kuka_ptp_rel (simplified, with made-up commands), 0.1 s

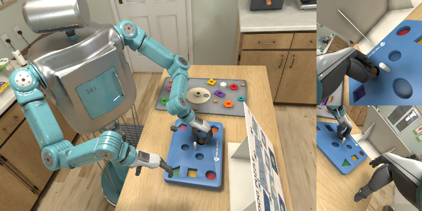R joints 47 13 -31 90 41 -84 -8, 542 -74 162, 0 0 -100, 70 71 0, 96, tips 15 -12 123, 21 106 124, 4 106 125. L joints 45 32 -59 97 14 -91 85, 515 224 45, 0 0 -100, -82 -58 0, 15, tips 14 -29 125, 24 -60 126, 6 -58 125. Torso joints 402. Base. Camera 931 -263 883, -60 41 -68, 66 74 -14

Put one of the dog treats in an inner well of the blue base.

L: GRIP(16.5)
L: SET_thumb({thumb_x 0.0, thumb_y 1.3, thumb_z 0.1})
L: SET_middle({middle_x 0.1, middle_y -1.1, middle_z 0.0})
